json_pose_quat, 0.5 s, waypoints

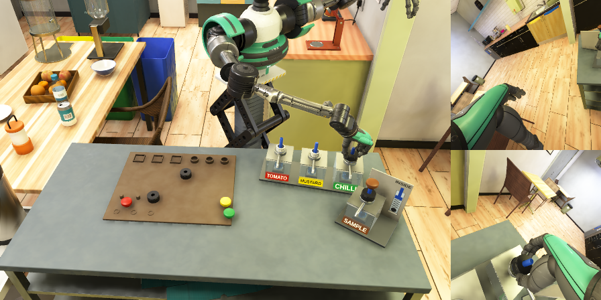R 604 -100 138, -2 1 -100, 38 92 0, 35, tips 14 20 124, 24 70 125, 6 70 125, -10 43 56, -22 42 51. L 381 400 464, 0 0 -100, -100 0 0, 96, tips 15 12 123, 21 -106 124, 4 -106 125, -13 -107 122, -28 -104 102. Base. Camera 1083 -1080 985, -59 49 -64, 65 76 -1
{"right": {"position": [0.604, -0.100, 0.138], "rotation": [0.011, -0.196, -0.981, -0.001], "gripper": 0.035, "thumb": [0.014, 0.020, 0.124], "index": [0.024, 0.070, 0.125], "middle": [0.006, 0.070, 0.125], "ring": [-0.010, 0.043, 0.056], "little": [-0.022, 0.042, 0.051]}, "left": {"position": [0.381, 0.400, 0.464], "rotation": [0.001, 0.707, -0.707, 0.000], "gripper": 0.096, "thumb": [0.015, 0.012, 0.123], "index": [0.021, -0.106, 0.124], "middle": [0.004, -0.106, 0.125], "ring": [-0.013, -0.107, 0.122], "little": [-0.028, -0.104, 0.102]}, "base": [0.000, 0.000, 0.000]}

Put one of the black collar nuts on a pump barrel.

{"right": {"position": [0.603, -0.102, 0.136], "rotation": [0.014, -0.546, -0.838, 0.000], "gripper": 0.021, "thumb": [0.017, 0.041, 0.120], "index": [0.023, 0.060, 0.123], "middle": [0.006, 0.060, 0.122], "little": [-0.021, 0.042, 0.051]}, "left": {"position": [0.381, 0.399, 0.465]}}
